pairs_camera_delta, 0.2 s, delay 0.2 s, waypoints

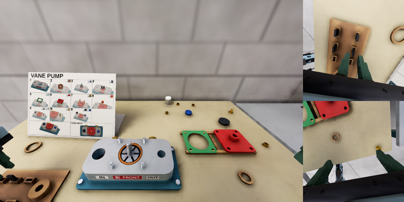R 390 125 231, 1 86 51, 100 2 -5, 110. L -432 200 313, 0 86 52, 1 -52 86, 20. Base. Camera 409, 0 -86 -51

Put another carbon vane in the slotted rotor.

R: position x=+0 y=+0 z=+0 | L: position x=+2 y=+21 z=+13 rotation rx=+0.0 ry=+0.2 rz=+0.7 | base forward=+1 left=+0 turn_left=+0.0
